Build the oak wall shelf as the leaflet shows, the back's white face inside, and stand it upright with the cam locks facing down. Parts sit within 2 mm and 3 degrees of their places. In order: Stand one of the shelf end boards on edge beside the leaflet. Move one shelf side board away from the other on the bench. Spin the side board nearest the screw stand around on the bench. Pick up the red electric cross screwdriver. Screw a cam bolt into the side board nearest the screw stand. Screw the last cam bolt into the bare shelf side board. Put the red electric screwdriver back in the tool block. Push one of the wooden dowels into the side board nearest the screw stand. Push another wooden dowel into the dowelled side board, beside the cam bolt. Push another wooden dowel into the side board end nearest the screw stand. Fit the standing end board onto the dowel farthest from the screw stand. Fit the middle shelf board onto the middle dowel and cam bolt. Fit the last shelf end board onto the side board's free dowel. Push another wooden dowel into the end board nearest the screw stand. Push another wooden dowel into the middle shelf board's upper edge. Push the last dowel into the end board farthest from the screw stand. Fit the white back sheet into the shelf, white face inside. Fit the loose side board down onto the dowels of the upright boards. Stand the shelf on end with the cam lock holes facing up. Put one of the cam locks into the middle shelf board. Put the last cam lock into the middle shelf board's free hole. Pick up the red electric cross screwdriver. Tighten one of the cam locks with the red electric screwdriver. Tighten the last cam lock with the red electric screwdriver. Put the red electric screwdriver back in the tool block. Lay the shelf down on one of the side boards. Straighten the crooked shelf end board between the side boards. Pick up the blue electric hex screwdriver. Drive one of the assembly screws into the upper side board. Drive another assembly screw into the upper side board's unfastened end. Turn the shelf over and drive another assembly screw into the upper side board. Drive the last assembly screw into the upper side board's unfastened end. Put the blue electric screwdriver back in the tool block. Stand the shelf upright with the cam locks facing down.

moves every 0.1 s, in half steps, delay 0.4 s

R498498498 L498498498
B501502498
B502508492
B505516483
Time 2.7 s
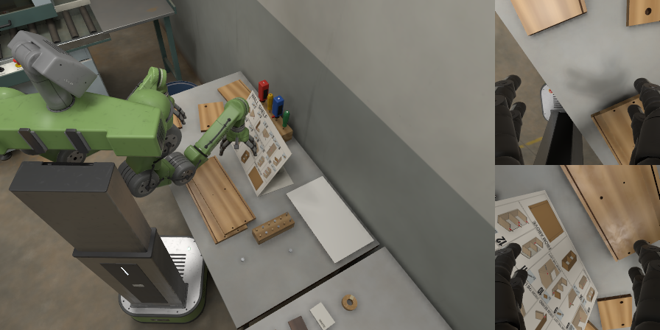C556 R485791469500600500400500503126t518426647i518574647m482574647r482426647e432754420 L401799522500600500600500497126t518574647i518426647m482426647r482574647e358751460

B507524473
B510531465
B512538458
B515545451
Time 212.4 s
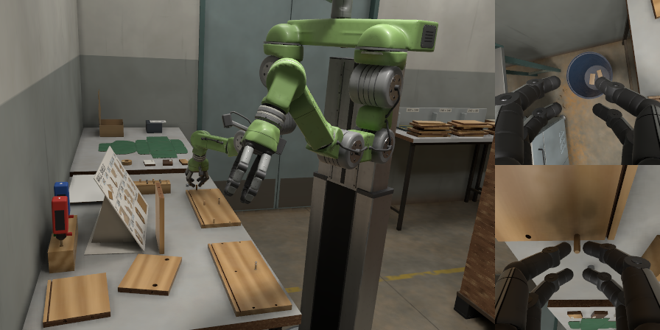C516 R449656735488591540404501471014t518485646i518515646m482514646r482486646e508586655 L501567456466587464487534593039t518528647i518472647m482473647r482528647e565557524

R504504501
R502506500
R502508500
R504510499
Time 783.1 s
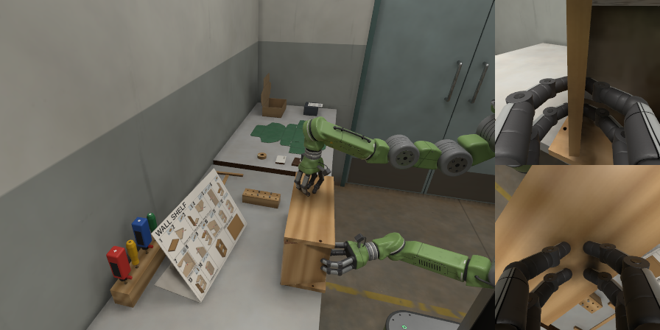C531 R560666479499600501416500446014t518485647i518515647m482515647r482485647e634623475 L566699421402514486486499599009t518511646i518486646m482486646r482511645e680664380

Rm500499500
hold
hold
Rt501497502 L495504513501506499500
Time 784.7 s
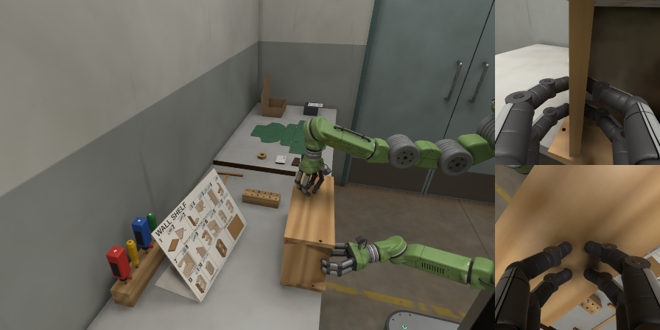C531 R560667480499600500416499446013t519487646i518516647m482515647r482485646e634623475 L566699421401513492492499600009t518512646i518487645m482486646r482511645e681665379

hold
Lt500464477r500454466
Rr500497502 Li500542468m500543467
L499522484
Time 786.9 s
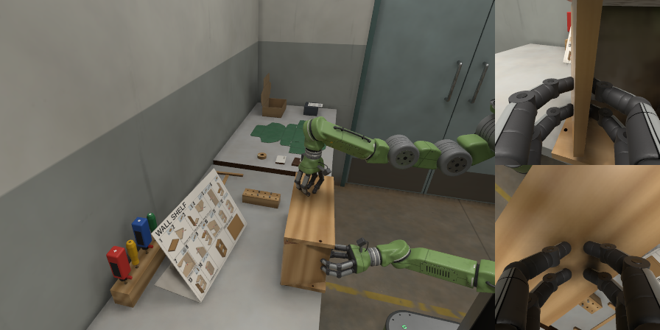C531 R560667479499600500416499446014t519485646i518515646m482514646r482484646e634623475 L566699420401514498498499600008t518515647i518491644m482491645r482515646e684664376

hold
hold
hold
Ri500504502m500501500r500497502 L499494487
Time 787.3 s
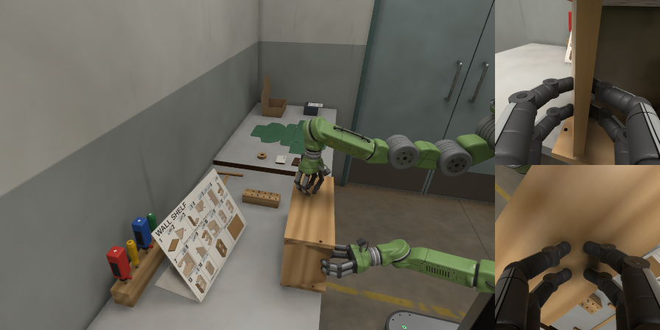C531 R560667479499600500415499447014t519485647i518515647m482516647r482485647e634623474 L567699419401514497497499600008t518515647i518491644m482491645r482515646e684664376

Rm500501501 L498500486500496500500
Rt499494502 L499504484
R506544506r500496502 L499508484
R504544507t499494502m500500501 L499510482500498500500
L499512479
R503544509r500495502 L498512477499500499500
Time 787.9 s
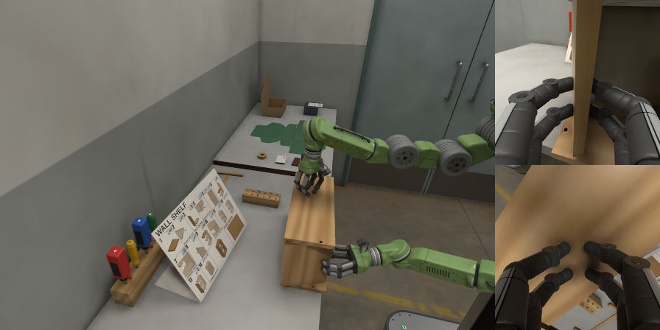C531 R560667479499600500415499447014t518485647i518515647m482516647r482486647e634623474 L567699419401514496496499600008t518515647i518491644m482491645r482515646e684664376

Rt499495502m500499500 L498512474
R504544510r500494502 L496510473499500499500
L498512472t500459473i500542465m500543464r500449460
Rr500493502 L499512473499498499500
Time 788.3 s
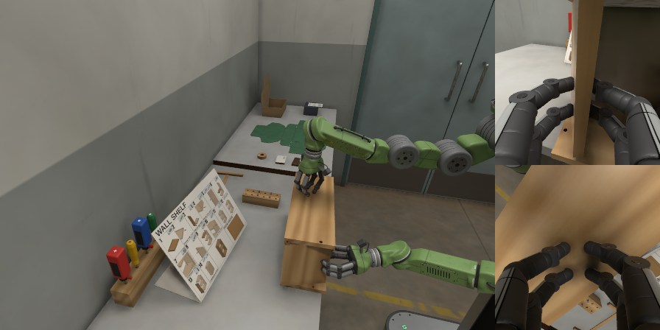C531 R560667479498600500416499446015t518485646i518515647m482516647r482487647e634623475 L567699419401513498497499600008t518516647i518491644m482491644r482516646e684664376

Ri500502502 L498510474499498499500
Rt500495503m500499501r500492503
hold
Rt500495503
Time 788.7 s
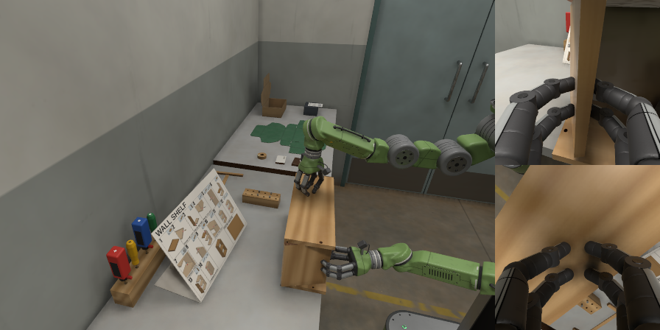C531 R560667479498600499416498446015t518485646i518516647m482516647r482487646e634623475 L566699418401513500500499600008t518516647i518492644m482492644r482517646e686664375

Ri500501502
Rr500492502
Rt499495502 L499510482499492499500
L499508484499490499500
Ri500501501 L499506490499488499500
R506540506t499493502i500503501m500503500r500491502 L497504497499486499500
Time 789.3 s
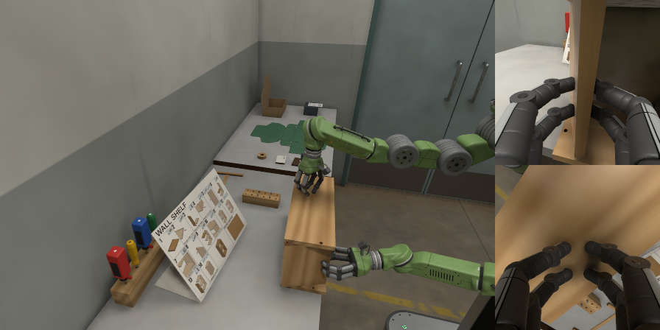C531 R559666480498600499416498446015t519486647i518516647m482515647r482486647e634623475 L566699417401513501501499600008t518516647i518492644m482492644r482517646e686664374

R504518504t499487502i500510501m500509500r500485502 L497502503499486499500
R504494502501500499500t499479501i500517501m500517500r500478501 L497502508500488500500t500467482i500535476m500536475r500457473
R509476497500498503500t500479501i500519501m500517500r500478501 L498502507501492499500t500489496i500514493m500515493r500484494
R517464495501496507500t500490499i500510500m500508500r500487500 Lt500502501i500502500m500502500r500502501
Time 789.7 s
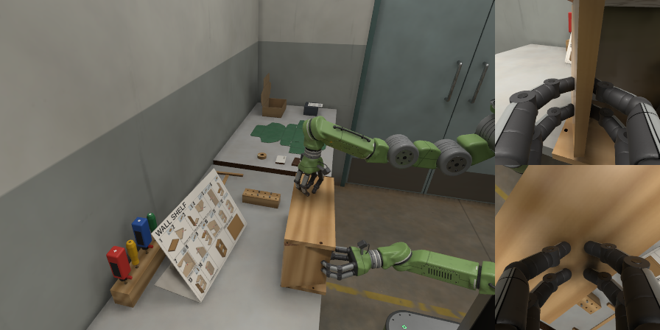C531 R559666480498600499416498446015t519485647i518516647m482514647r482484646e634623475 L566699417401513497497499600008t518516647i518492644m482492644r482516646e685664375

R540474487505490514500t501503499i500500499m500501500r500503499 L503502500500498500500t500504501i500502499m500502499r500503501
R561492483511484520500t501508499i500496499m500497500r500509499 Lt500504500i500501499m500502499r500504501
R577502479514480523500i500496499e590576478 Lt500503500i500501499m500501499r500503500
R583502477515478524500e602568477 Lt500503500i500499499m500500499r500504500
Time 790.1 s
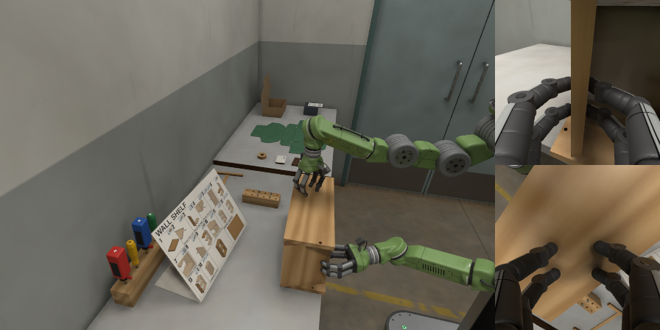C531 R560665479499600500416499446047t518467648i518529648m482528647r482466648e635622475 L566699418401514490490499599009t518514646i518488645m482488646r482514646e683664377

R587502478515478524500r500502500e608564480 L506500503t500501500r500502500
R587504478515478524500 L508500503i500500499m500500499
R585504477515478524500 L511498503m500501498
R583504477515478524500 L511498503
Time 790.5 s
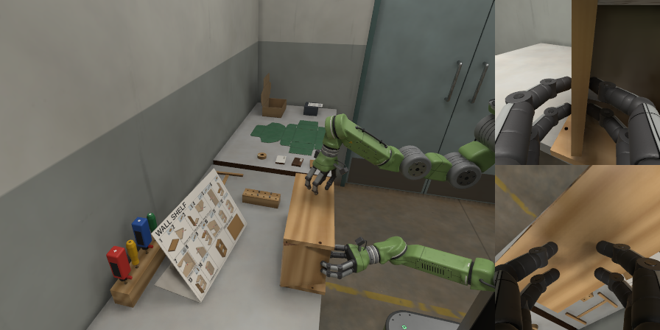C531 R570661476484599505423491437043t519471647i518529647m482529647r482470647e649634471 L566700418402514489489499599016t518519647i518487645m482487646r482518647e682664378

R578508478515476524500 Li500502499m500502499
R573514478515476524500 Lt500497500i500496502m500497502r500497500
R553530480515478524500 Lt500494500m500496502r500495500
R530546480514478526500 Lr500495500
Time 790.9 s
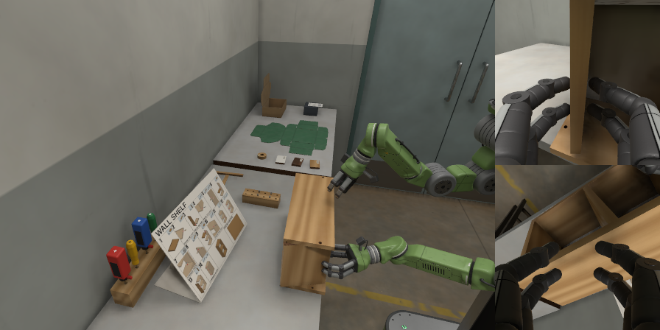C531 R586661472466593511435485426041t519472647i518529647m482528647r482472647e673649468 L567700419402514489489499599019t518520647i518485645m482485645r482520647e683664378

R506564480515476527500 Lt500494500r500495500
R488576481515478527500 L501500499r500495500
R479582481515478527500 Lt500490496i500515495m500514495r500487495
R475584480515476527500 Lt500478487i500533483m500533483r500470482
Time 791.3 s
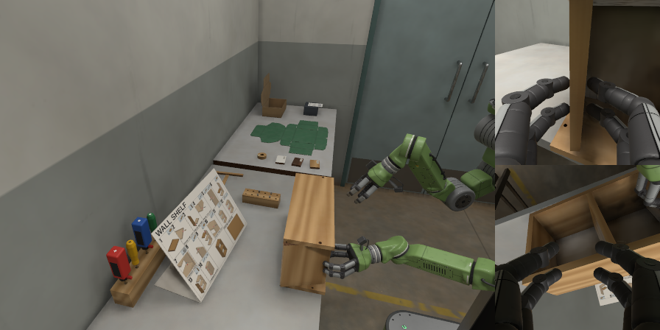C531 R602664467444582514454483413041t519472647i518529647m482528647r482472647e693664467 L568699419402514489489499599018t518517647i518483646m482483646r482518647e683664377

R475586480516476529500 Lt500467478i500545468m500545469r500457467
R476586481516478529500 Lt500468478i500544468m500544469r500457467
R476586481513478529500 Lt500467477i500545467m500545468r500456466
R476584481513478529500 Li500545466m500545467r500456465
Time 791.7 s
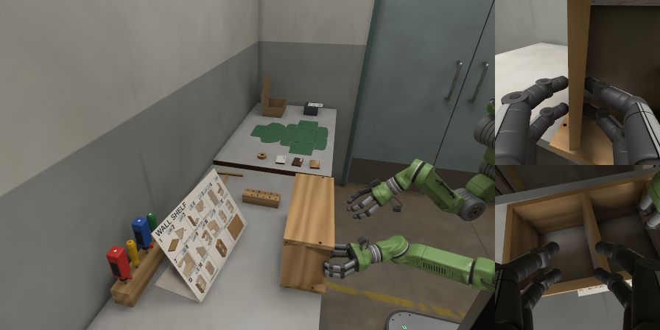C531 R601677463429570511470485406041t519472647i518529647m482528647r482472647e709677470 L568699419402514489489499599015t518513647i518482647m482482646r482513647e683664377

R478576482514480526500 Lt500466476i500546465m500546466r500455464
R483564485511482520500 Lm500546465r500455463
R490538493507490513500
R497514497
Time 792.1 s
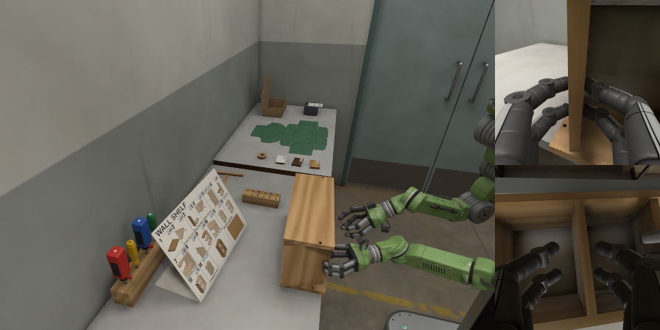C531 R594697459414551504491493401041t519472647i518529647m482528647r482472647e721682472 L567700419402514489489500599009t518511645i518486645m482486645r482511645e683664378

R500500497499498501500
hold
hold
R484500504 L499500499
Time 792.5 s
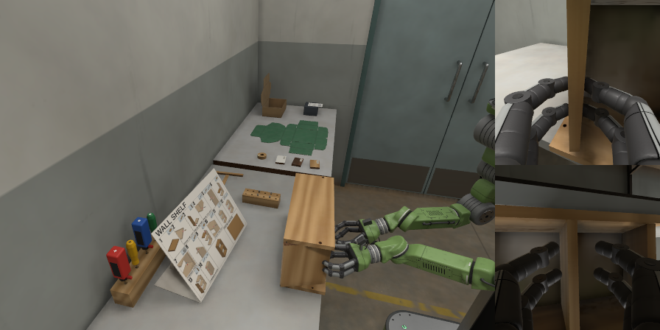C531 R590709456408538497503501400041t519472647i518529647m482528647r482472647e723684472 L567700419402514489489500599009t518511645i518486645m482486645r482510645e683664378

R466500508t500503500i500497500m500497500r500503500 L494500497
R459498509500502500500t500508500i500492500m500491500r500509500 L494500497i500547464
R457500507t500512500i500488500m500488500r500512500 L494500497
R457500507t500512500i500488500m500488500r500512500
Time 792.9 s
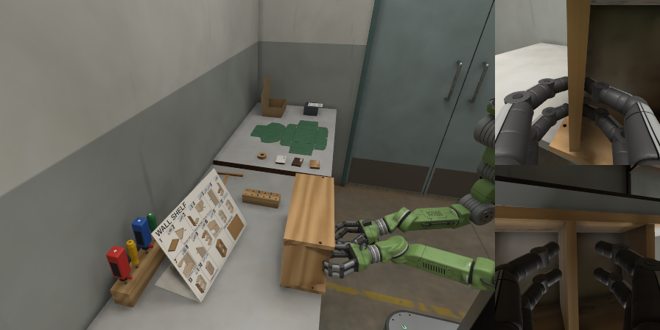C531 R589709455407537496504500400041t519472647i518529647m482528647r482472647e723684472 L567700419402514489489500599009t518511645i518486645m482486645r482510645e683664378

R462500509t500505500i500494500m500498500r500505500
R477500505t500510496i500485494m500484494r500516494
Rt500521489i500467482m500468482r500533482
Rt500531479i500453465m500455466r500546465
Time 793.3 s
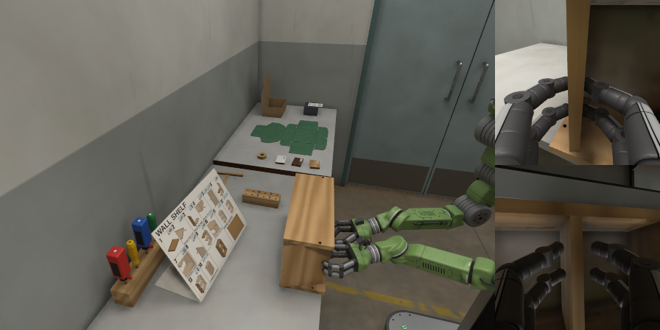C531 R581709457407537497503500400027t519479647i518522647m482521647r482479647e716685471 L567700419402514489489500599009t518510645i518486645m482486645r482510645e682664378

R500498500t500532478i500450461m500453462r500548461
Rt499530479
Rr500547463
hold
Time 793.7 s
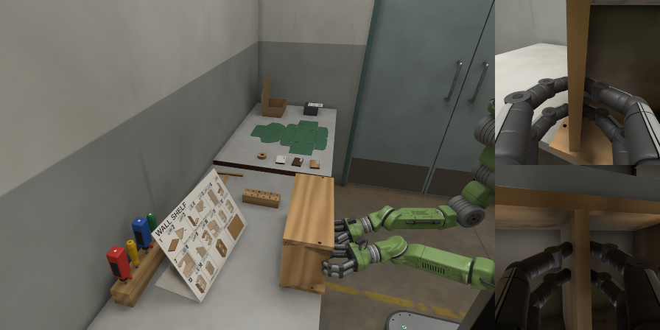C531 R576710458407537497503500400011t519489645i518516646m482513646r482486646e710685470 L567700419402514489489500599009t518510645i518486645m482486645r482510645e682664378

Rt500529480
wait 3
R503500500 L496500493
R503504503 L496500490
R503506506 L495500486500500500500
R505510509 L492500480
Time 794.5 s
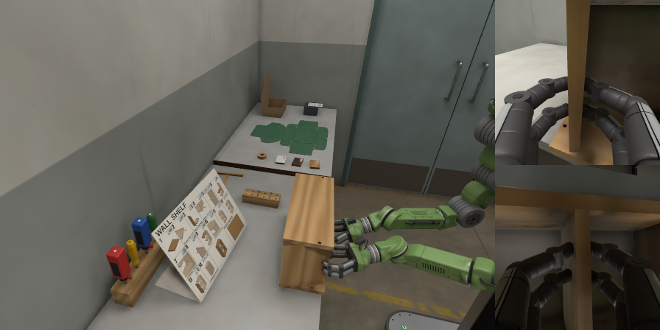C531 R576710459407538497503499400009t519491643i518516646m482513645r482487645e710685470 L567700419402514489489500599009t518510645i518486645m482486645r482510645e682664378

R505510511t500528482i500450461m500452461r500546464 L492500474
R507510513t500529480i500451462m500453462 L491500473
R507512516 L489500471
R508512517 L489500469
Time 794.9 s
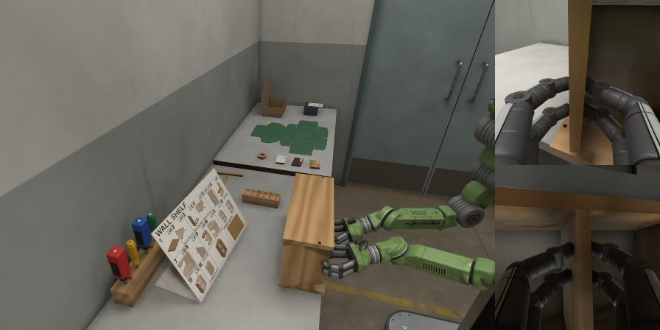C531 R576710459407537497503499400009t519491643i518516646m482513645r482488645e710685470 L567700419401514491490499600008t518512645i518487645m482487644r482511645e683664378

R509510519 L488500467
R511510520 L488500470
L488500473
R509512519
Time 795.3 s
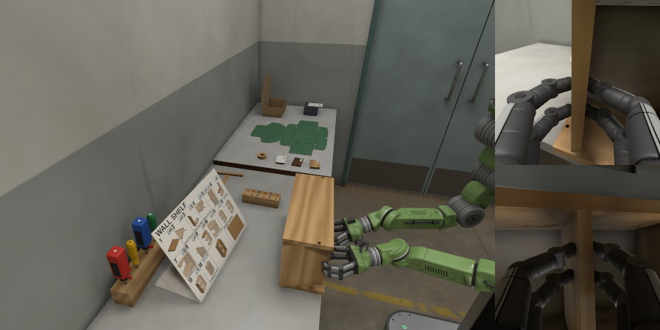C531 R576710459407536496504499400009t519494642i518519646m482515646r482490644e710685470 L567700417401514492492499600009t518514646i518489644m482489644r482513645e684664376

Rt499524483i500447461
hold
L488500476
L488500473
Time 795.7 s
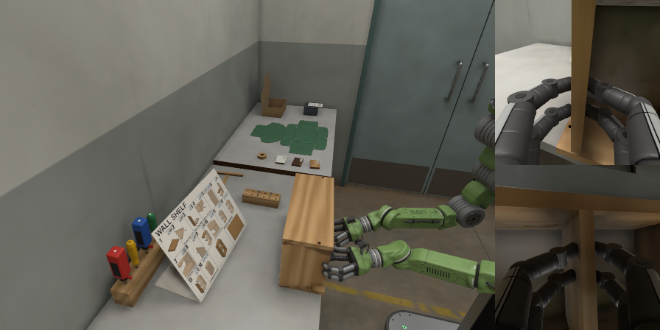C531 R576710460407536496504498400009t519496641i518521646m482517646r482492644e710685470 L567700416401514493493499600009t518514646i518490644m482489644r482514645e685664376

hold
L488500473
L488500473
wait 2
L489498474
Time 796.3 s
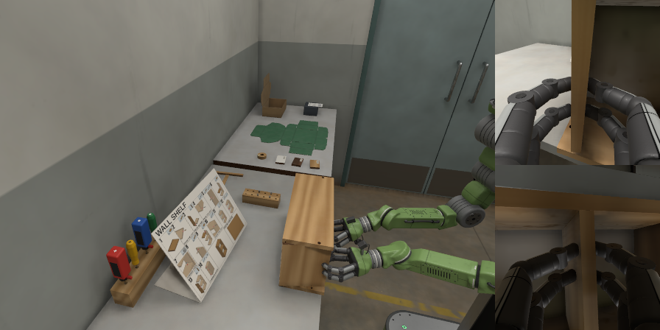C531 R576710460407536496504498400009t518496641i518521646m482518646r482492644e710685470 L567700416401514493493499600009t518515646i518490644m482489644r482514645e685664375

L489496474
R509514519 L489494474
L489492474
hold
L489492477
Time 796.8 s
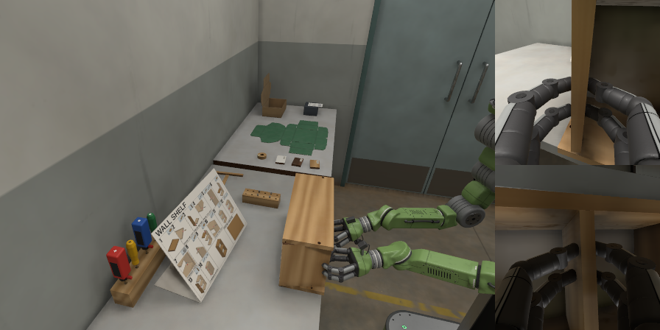C531 R576710460407536496504498400009t518496641i518521646m482518646r482492644e710685470 L567700415401514494493499600009t518515646i518490644m482489644r482514645e685663375

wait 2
L489490474500492500500
L489490471500494500500
L489490471499496501500
L489490471499496501500
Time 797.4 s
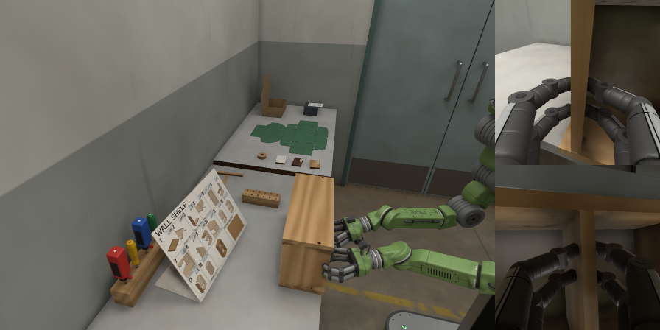C531 R576710460407536496504498400009t518496641i518521646m482518646r482493644e711685470 L567699415401514494493499600009t518515646i518490644m482489644r482514645e685663375

L491490473
hold
hold
L489490474499492501500
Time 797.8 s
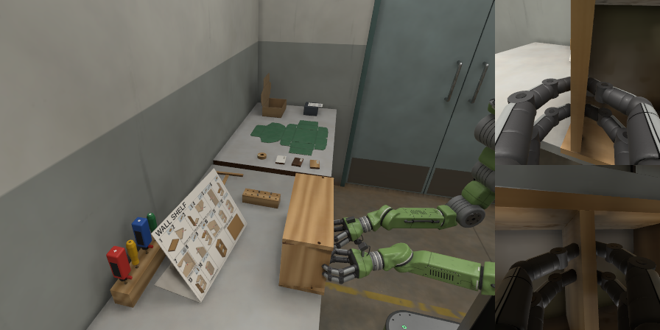C531 R576710460407536496504498400009t518497641i518521646m482518646r482493644e711685470 L566699414401515496496499600009t518515646i518490644m482489644r482514645e686663374

L489490471499494501500
L491490470499496501500
L491490470
L491490473500494503500
hold
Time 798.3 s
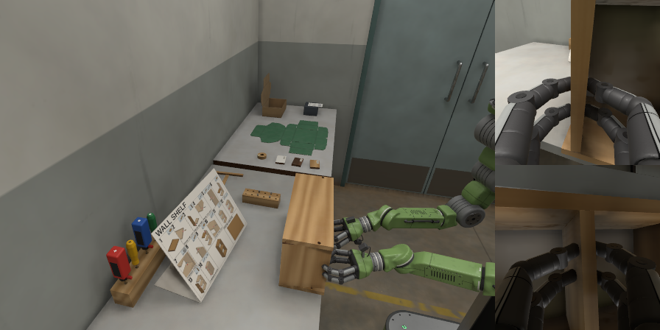C531 R576710460407536496504498400009t518497641i518521646m482518646r482493644e711685470 L566699414401515498497499600009t518515646i518490644m482489644r482514645e687663374

R511514517 L491490476
hold
hold
L491490473499492501500
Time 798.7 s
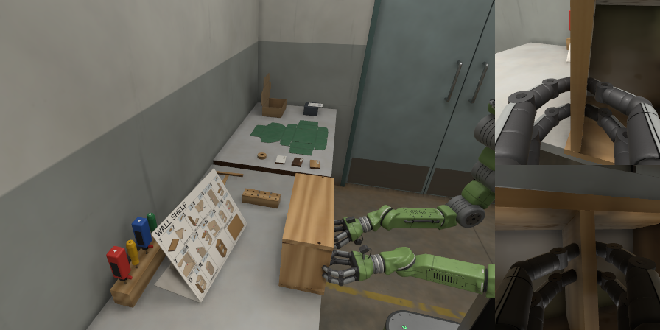C531 R576710460407536496504498400009t518497641i518521646m482518646r482493644e711685470 L566699413401514501501499600009t518515646i518490644m482489644r482514645e689663373

L489490471499494501500
L491490470499494501500
L491490470500494500500
hold
hold
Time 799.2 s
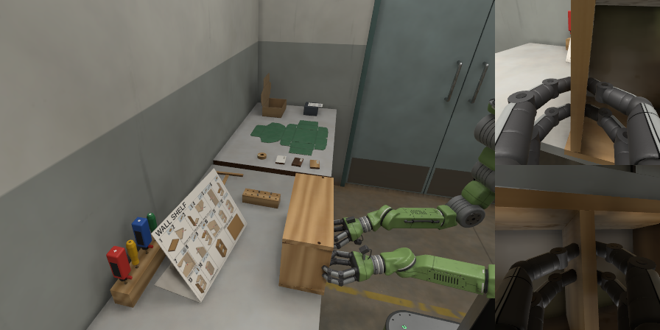C531 R576710460407536496504498400009t518497641i518521646m482518646r482493644e711685470 L566699412401514501501499600009t518515646i518490645m482489644r482514645e689663373

hold
L491490473500492503500
L489490471
L491490470499494501500
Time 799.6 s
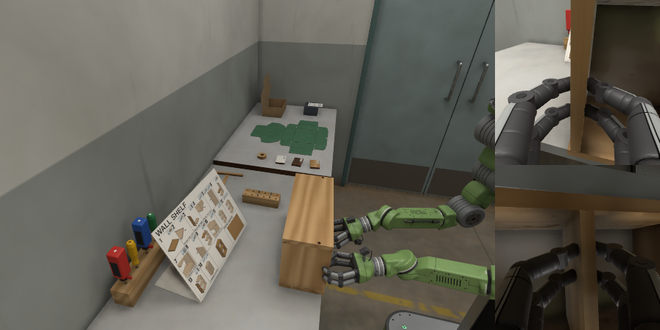C531 R576710460407536496504498400009t518497641i518521646m482518646r482493644e711685470 L566699412401515504504499600009t518515646i518490645m482489645r482514645e690663372

L491490470
hold
hold
R510514516 L492494480
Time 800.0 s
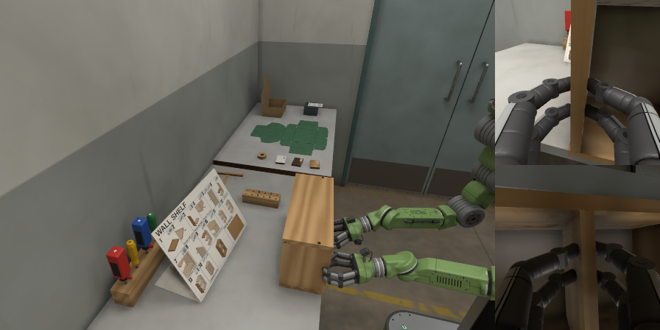C531 R576710460407536496504498400009t518497641i518521646m482518646r482493644e711685470 L566699411401514505505499600009t518515646i518490645m482489645r482514645e690663372

R508512512 L493496487t501469483i500535476m500536476r500460475
R508512509 L496498493t500489496i500514494m500514494r500485495
R507510504 L496500498t500501501i500501500m500501500r500500501
R507510502 L496500501t500502500i500500499m500500499r500501500
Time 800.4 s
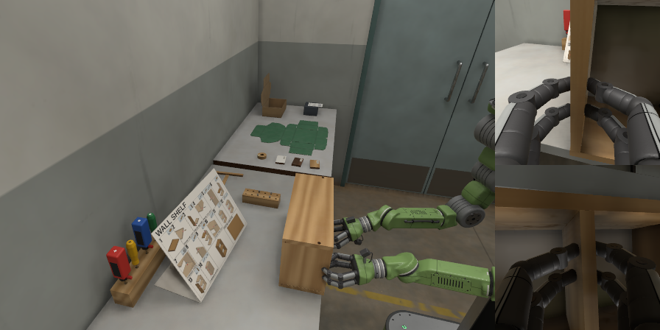C531 R576710460407536496504498400009t518497641i518521646m482518646r482493644e711685470 L566699411401515506506499600009t518515646i518490645m482489645r482514645e691663372

R506510500 L497502506t500502500i500500499m500500499r500501500
hold
R504510502 Li500501499
Lt500499500i500502499m500502499
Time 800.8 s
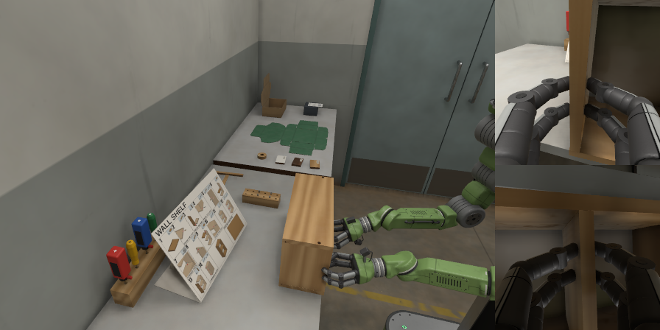C531 R576710460407536497503499400009t518496642i518520646m482517646r482491644e710685470 L566700411401514503503500600013t518517646i518488646m482487646r482515646e690663372

hold
L504498502t500498500i500503499m500503499
Rt500525481i500448462m500450462r500543464 L508498500
R504508502 L511500500
L511500500t500499499i500504498m500504498
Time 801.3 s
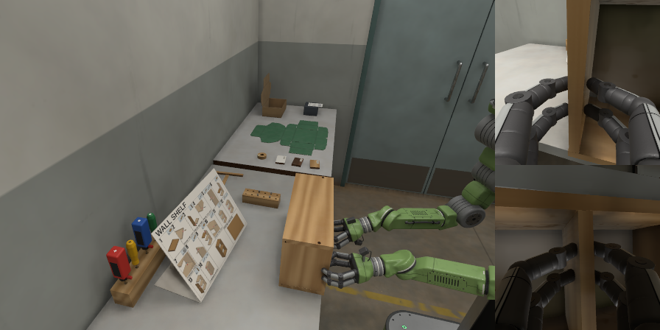C531 R576710459407536497503499400009t518495642i518519646m482516646r482491644e710685470 L566700411401514502502499600015t518517646i518486646m482485646r482516646e689664373

L508498500
Lm500505498
Lt500498499i500504498
Lt500501501i500499501m500499501r500499501
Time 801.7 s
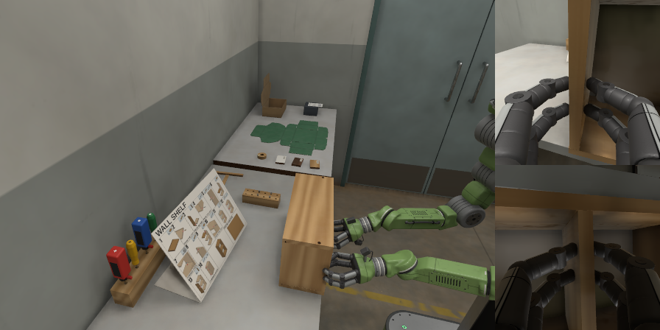C531 R576710459407537497503499400009t519495642i518519646m482516646r482491644e711685470 L567700411401514502502500600014t518517646i518486646m482485646r482516646e690663372

Lt500495499i500507498m500507498r500492498
Lt500480491i500528486m500528486r500471486
Lt501468481i500543469m500544469r500457469
Lt501466477i500547462m500547462r500454463
Li500546462r500455464
Lt500468479r500456465
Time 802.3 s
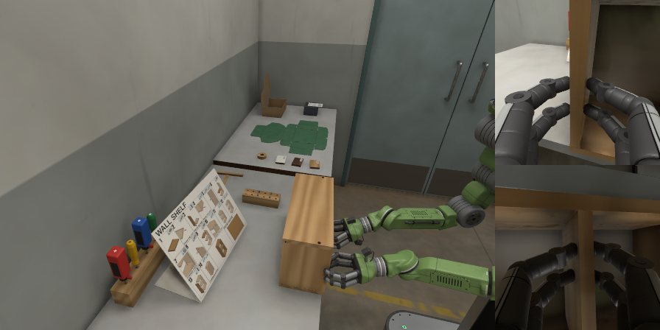C531 R576710459407536497503499400009t519495642i518519646m482516646r482491644e711685470 L568700411401514502502500600013t518516646i518487646m482486646r482514646e690663372

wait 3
R504510504 L500498497
R507512507 L497496491
R507512510 L496494487
R507514513 L495494483
R508514514t500525483i500447461m500449461r500542465 L493492481i500544464m500544464
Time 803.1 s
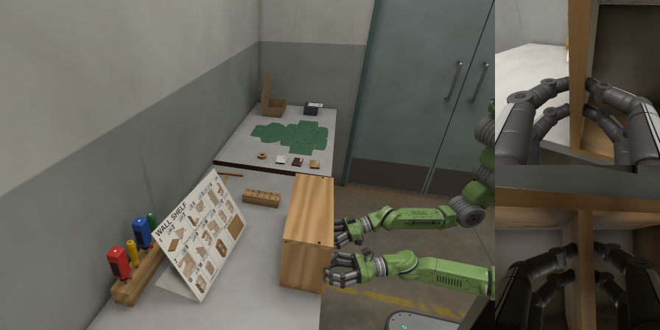C531 R576710459407536497503499400009t519495642i518519646m482516646r482491644e711685470 L567700411401514502502500600009t518513644i518488645m482487645r482512644e690663372

R510514516 L493490479
R509514519 L493490479t500464478m500543465r500453464
L493490479
L493490479
